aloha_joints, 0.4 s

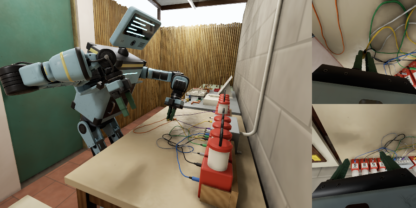R joints 140 94 -98 133 90 -82 25, 394 -394 229, 40 11 -91, -25 97 0, 90. L joints 107 22 -91 98 96 -66 -33, 448 -27 86, -12 -40 -91, 96 -28 0, 11. Torso joints 426. Base. Camera 728 -930 413, -37 90 -25, 92 39 3
[1.869, 0.381, -1.597, 1.719, 1.670, -1.145, -0.571, 0.10, 2.440, 1.641, -1.702, 2.321, 1.579, -1.427, 0.443, 0.82, 0.426, 0.000, 0.000, 0.000]

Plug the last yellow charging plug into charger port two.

[1.899, 0.434, -1.636, 1.739, 1.461, -1.055, -0.003, 0.00, 2.438, 1.641, -1.704, 2.321, 1.576, -1.425, 0.443, 0.82, 0.426, 0.000, 0.000, 0.000]
